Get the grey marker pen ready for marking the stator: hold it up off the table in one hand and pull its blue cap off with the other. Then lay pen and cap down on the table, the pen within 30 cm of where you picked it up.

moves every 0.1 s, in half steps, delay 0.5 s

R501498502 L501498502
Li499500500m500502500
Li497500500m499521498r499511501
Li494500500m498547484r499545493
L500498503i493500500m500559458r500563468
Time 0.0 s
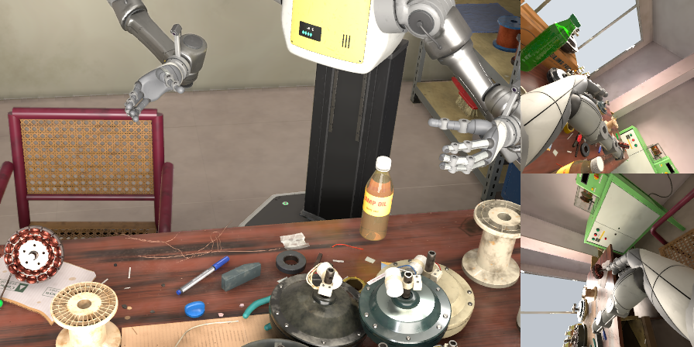C533 R446703641519492402410540480104t509490633i525612635m507613635r489613631e410683761 L593681570400493499499497600104t509510633i525388635m507387635r489387631e667735665

Lm501543454r501555443
Li497500500m502518466r502526449
Lm501504486
Lm500501493
Lm500500495r500500497
Ri499500500m500498500
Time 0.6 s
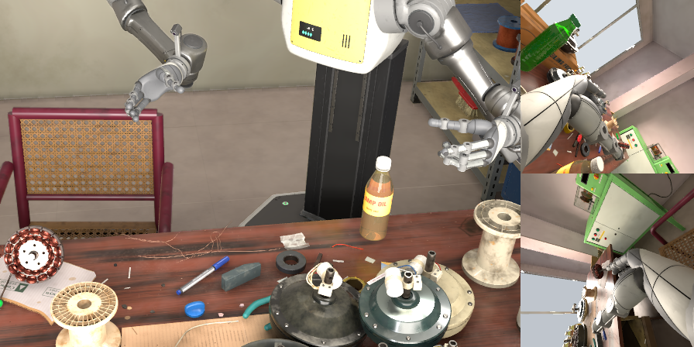C533 R446703641519492402410540480104t509490633i525612635m507613635r489613631e410683760 L593681570400493499499497600075t509510633i518388635m506449598r488451601e667735665

Ri497500500m499479498r500489501
Ri494500500m498453484r499455493
Ri493500499m500441458r499437468
Rm501457454r500446443
Rm502481466r501474449
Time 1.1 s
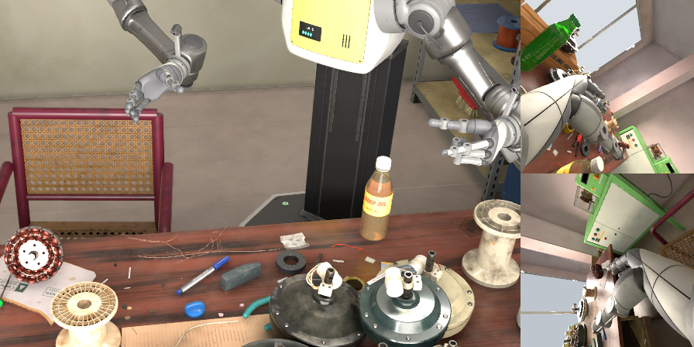C533 R446703641519492402410540480104t509490633i525612635m507613635r489613631e410683760 L593681570400493499499497600073t509510633i516388634m506453581r489457572e667735665

Rr501494475
Rm500499493r501499493
Rm500500495r501500497
hold
Rr500501498
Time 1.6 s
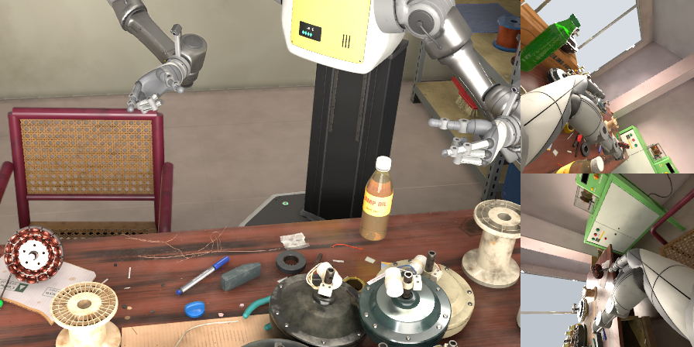C533 R446703641519492402410540480074t509490633i517612634m506549592r488544588e410683760 L593681570400493499499497600074t509510633i516388634m507453580r489457571e667735665

Rt501505501i500491502 L493498500496496495500t501495501i500507501
Rt501509501i499488502 L478498496491488487500t501491501i500511501
Rt502511500i500486501 L464498494486480481500t502489501i500513501
Rt502510500i500488498 L452500493482476476500t502490500i500511500
Rt502509499i500490495 L447500492480474473500t502491499i500510496
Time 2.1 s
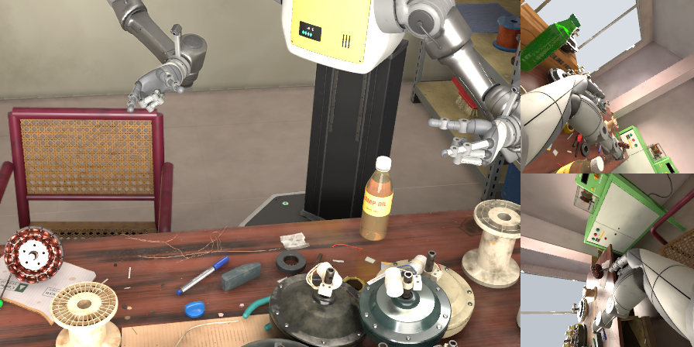C533 R446703641519492402410540480074t509490633i517612634m507547581r490543572e410683760 L593681570400493499499497600074t509510633i516388634m507453580r489457571e667735665

Rt502510496i500491492 L446498490482472471500t502491496i500511493
Rt503510493i500491491 L446500490483472470500t502490493i500510490
Rt503510490i500490493 L446502490483472470500t502490490i500510491
Rt502510492i500490496 L446502490486472471500t502490491i500509495
Rt502510495i501490498 L443502490488474469500t502490495i501510499
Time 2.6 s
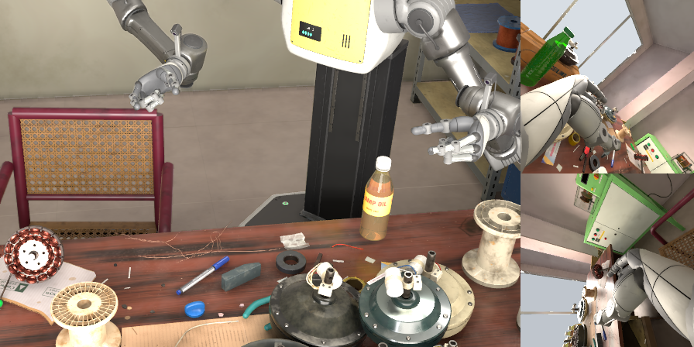C533 R446703641519492402410540480049t511504634i517592634m507547580r489544571e410683760 L582682567402511481483512598050t511496634i516406635m507453580r489457571e656741660

Rt502508498i501494499 L443504490486474468500t502492498i501505500
Ri501495500 L442506488488472467500t501494500i501505500
Rt500504500 L442508488489472468500i500503500
Rt501504500 L439508488491472467500t501496500i500503500
Rt499498500i500496499 L439510488494474468500t499501499i500505499
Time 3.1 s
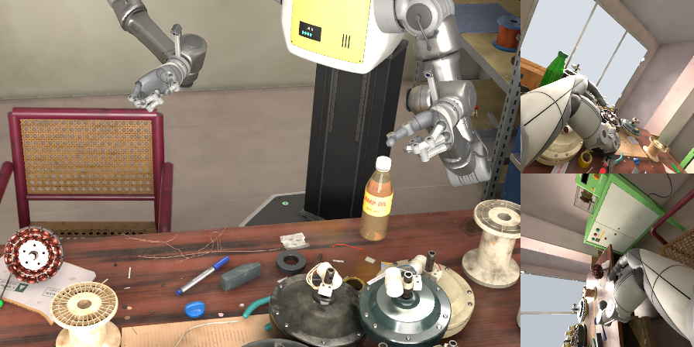C533 R446703641519492402410540480027t514519623i517578624m507547580r489544571e410683760 L569683563415531457466531589028t514481623i517421624m507453580r489457571e637747651

R501498502t500507498i502488496m500500497r500500498 L437512489495474466500t500493498i502512496m500500497r500499498
Rt501503500i499500500m500501500r500499500 L436514487496472468500t500498500i500500499m500501500r501500500e429480467
Rt500507499i500497499m500500499r500500499 L433514487498472467500t501493499i501503499m500500499r500500499
Rt500500501i499506502m500500502r500500501 L432516485501474467500t500500501i499494502m500500502r500500501
Rm500500501 L429520485504474468500r500500501
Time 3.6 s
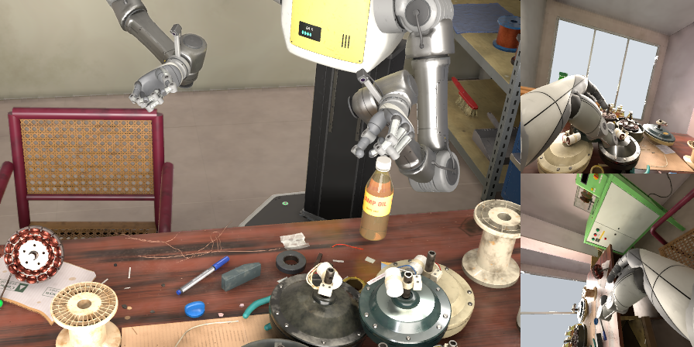C533 R446703641519492402410540480016t516527622i518572624m507547580r489544571e410683760 L553687558443548434458552574017t516473622i518427624m507453580r489457571e615748642

L429522485505474466500
L427526484510474466500
L424530484512476466500t500501500
L423532482516480468500e415448482
L423536482522484469500
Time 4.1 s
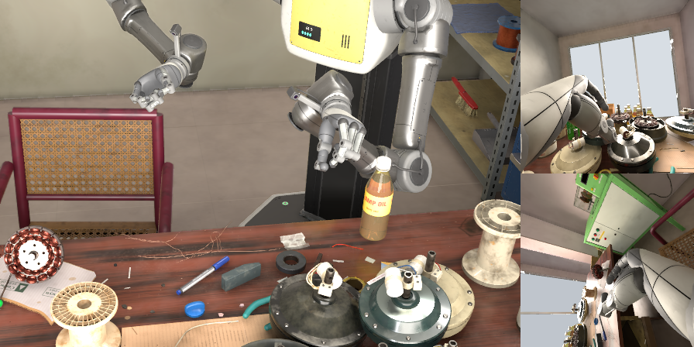C533 R446703641519492402410540480010t517531622i518569623m507547580r489543571e410683761 L536692554479560422459566562010t517469622i518431623m507453579r489457570e594742634

L423540482526488468500
L424544484529494472500
L431544483534502475500
L439544485537512480500
L447542489537518486500
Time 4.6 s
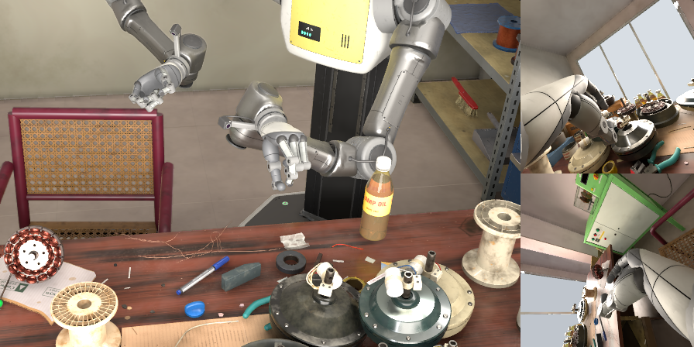C533 R446703642518492402410540480013t516530622i518571623m507547580r489543571e410683761 L516701549518568429467572561013t516470622i518429624m507453580r489457571e571731629

L457540492535524487500
L466536490535528490500
L471532494531532492500
L476530495528536494500
L481528494525536497500
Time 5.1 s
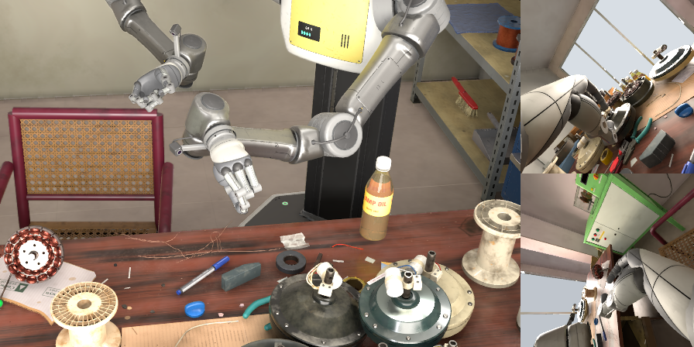C533 R446703642519492402410540480013t516530622i518571623m507547580r489543571e410683761 L497713546537579451484557581013t516470622i518428624m507453580r489457571e550716629

L484524495525538497500
L486522498523538498500
L489520498522538499500
L492518499519540499500
L492516499517540500500e524504482
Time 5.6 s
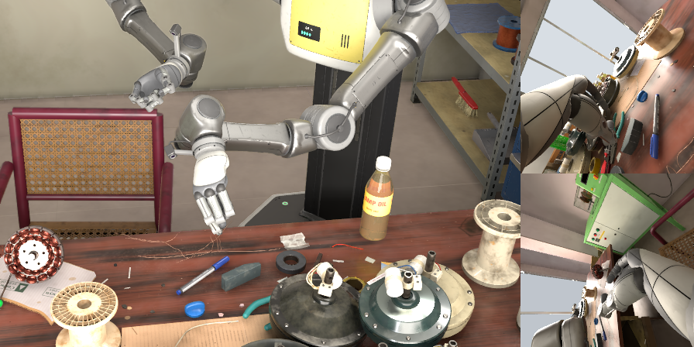C533 R446703642519492402410540480013t516530622i518571623m507547580r489543571e410683761 L488723544535587465514532594013t516470622i518428624m507453580r489457571e545712630

L496516498516540501500e536502468
L496514498514542502500e546498461
L497514500514542505500e551492458
L498512501514542505500e549488459
L500510500512538503500e535488470
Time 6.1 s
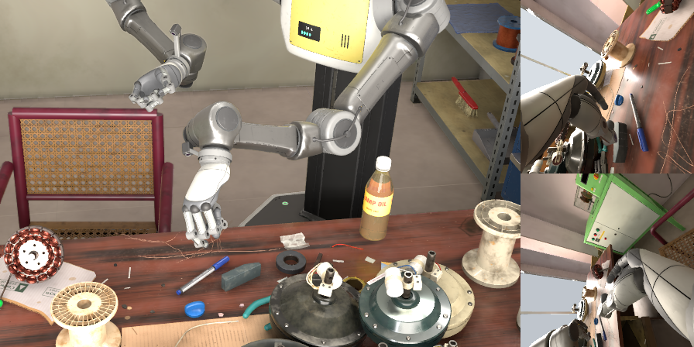C533 R446703642519492402410540480013t516530622i518571623m507547580r489543571e410683761 L483729544527592472548512587013t516470622i518428624m507453580r489457571e548713628

L502508499508530504500
L502504499506522505500
L503502500505512504500
hold
L503498500500502500500
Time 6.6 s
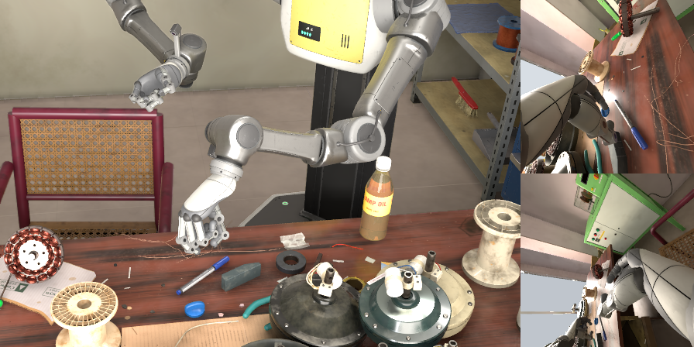C533 R446703642519492402410540480013t516530622i518571623m507547580r489543571e410683761 L481734544516596475578503562013t516470622i518428624m507453580r489457571e561713619

hold
hold
hold
hold
R504496502 L506496501
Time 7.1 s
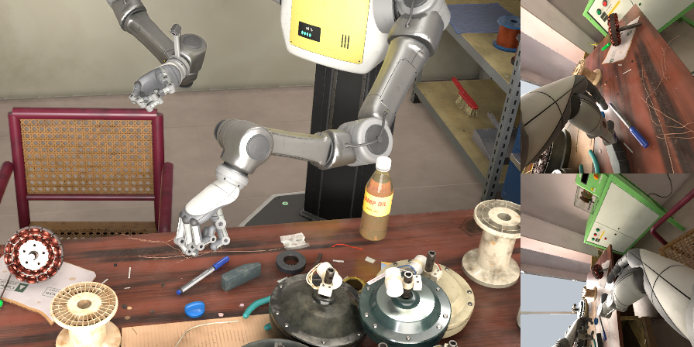C533 R446703642519492402410540480013t516530622i518571623m507547580r489543571e410683761 L480735544511597477586502551013t516470622i518428624m507453580r489457571e564712616

L507496502
hold
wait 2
L502498499
L504498495502504499500
L508496487502512496500e486486498
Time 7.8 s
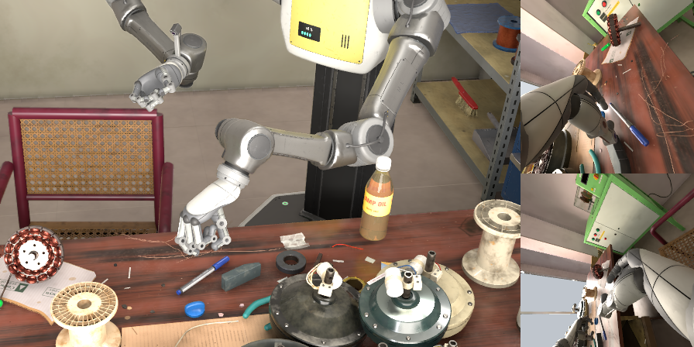C533 R446703642519492402410540480013t516530622i518571623m507547580r489543571e410683761 L481735544511597477586502550013t516470622i518428624m507453580r489457571e565712616

L512494476501522494500e477480499
L509498471500530493500e473470497
L507500472501536494500e469464495
L504502478500542497500e468462496
L497504485500546500500e468458496
L488506494498548504500e468456496
L482508503496546508500e472458498
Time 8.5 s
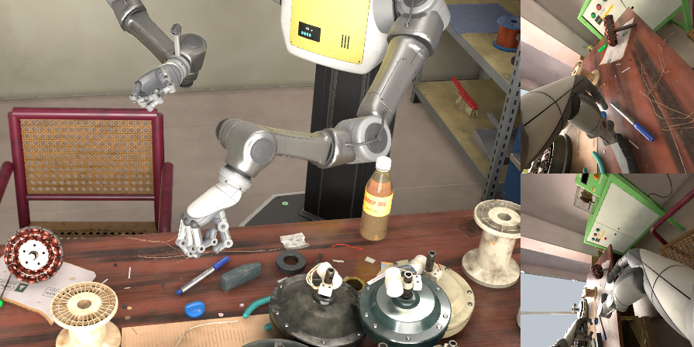C533 R446703642519492402410540480013t516530622i518571623m507547580r489543571e410683761 L482735541511597477591499542013t516470622i518428624m507453580r489457571e563710615

L481506509495540511500e473462497
R506498501 L482504513495532511500e478468496
L485504513496524508500e484476499
R503498500 L491500509498514504500
hold
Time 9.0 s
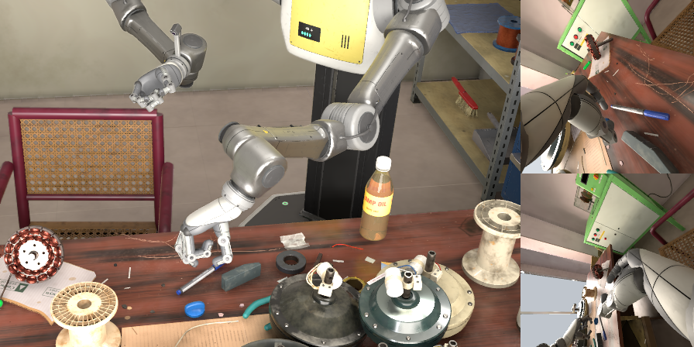C533 R446703642519492402410540480013t516530622i518571623m507547580r489543571e410683761 L480737535503597474600498503013t516470622i518428624m507453580r489457571e555701614

hold
hold
hold
hold
hold
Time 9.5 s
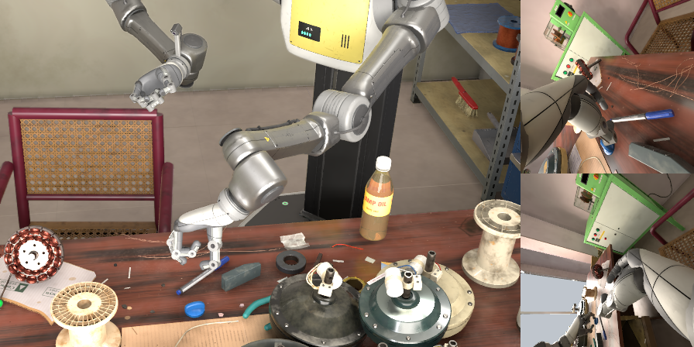C533 R446703642519492402410540480013t516530622i518571623m507547580r489543571e410683761 L475738537488595472597505476013t516470622i518428624m507453580r489457571e551695615

hold
L505498504
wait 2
L502498503
L502512503
L502526503500500503500
L505530504
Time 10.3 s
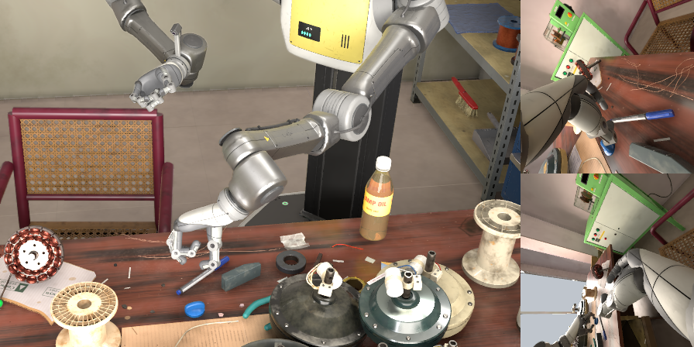C533 R446703642519492402410540480013t516530622i518571623m507547580r489543571e410683761 L475738537489595472597505476013t516470622i518428624m507453580r489457571e551695615

L505528504
L502526503
L502528503
L502522503
L505516504
L505508504
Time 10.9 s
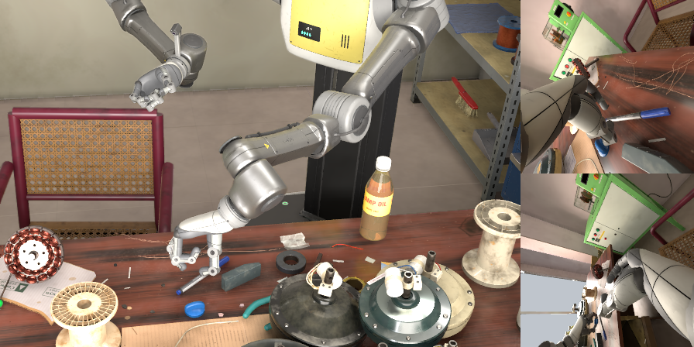C533 R446703642519492402410540480013t516530622i518571623m507547580r489543571e410683761 L475743537488595472597506476013t516470622i518428624m507453580r489457571e551696615

hold
hold
Lt500500501i500502500
Lt500496501i500505500
hold
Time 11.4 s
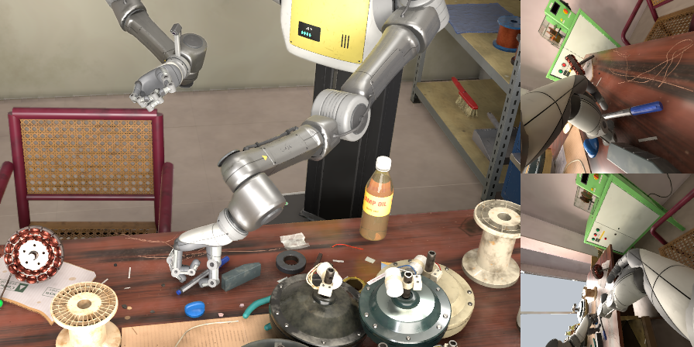C533 R446703642519492402410540480013t516530622i518571623m507547580r489543571e410683761 L474750537487595472597506476013t516470622i518428624m507453580r489457571e550695615

Li501505500
Lt501496501i501505500
Li501505500
Lt500496500i500505500
Lt500496500i500505500
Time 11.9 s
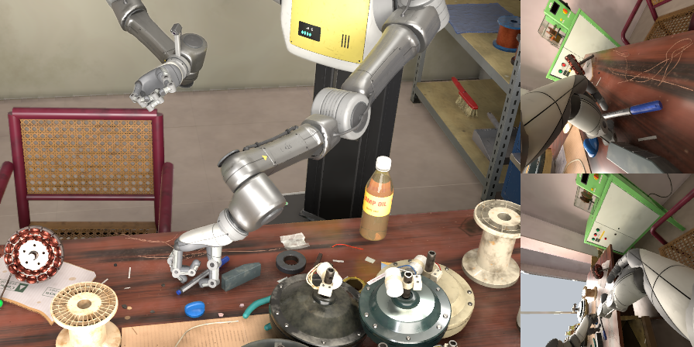C533 R446703642519492402410540480013t516530622i518571623m507547580r489543571e410683761 L475750537488595472597505476011t517469622i518431624m507453580r489457571e550694615

Lt500496500
Lt501496501i501504501
Lt501491497i502509495m500500499r500500499
Lt502481492i504519488m500500497r500500497
Lt503473486i506527481m500500496
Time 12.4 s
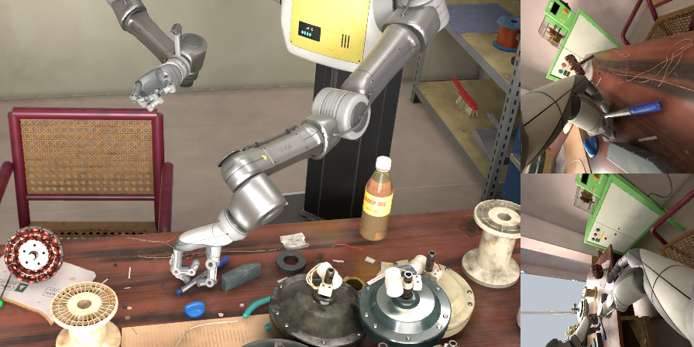C533 R446703642519492402410540480013t516530622i518571623m507547580r489543571e410683761 L474750537487595472597506476003t517464622i519437623m507453580r489457571e550694615

Lt502475488i505525483r500500497
Lt503474487i506526482m500500497r500500497
Lt503474487m500500497r500500497
Lt503474487m500500497r500500497
R500498497501498502500 Lt503474487m500500497r500499497
